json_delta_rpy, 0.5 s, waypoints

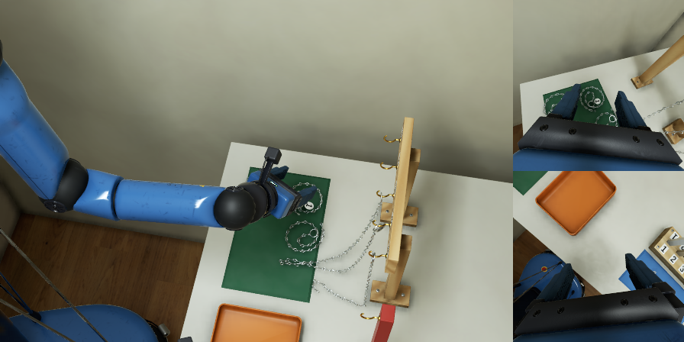R 464 5 100, 31 24 -92, 88 -44 18, 94. L 503 462 133, 25 74 -62, 95 -32 0, 64. Camera 758 -260 1422, -22 48 -85, 93 38 -3

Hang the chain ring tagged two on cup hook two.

{"right": {"position": {"x": -0.2, "y": 0.0, "z": 0.0}}, "left": {"position": {"x": -73.6, "y": 22.3, "z": -70.0}, "rotation": {"roll": -3.0, "pitch": 1.2, "yaw": 24.1}}}
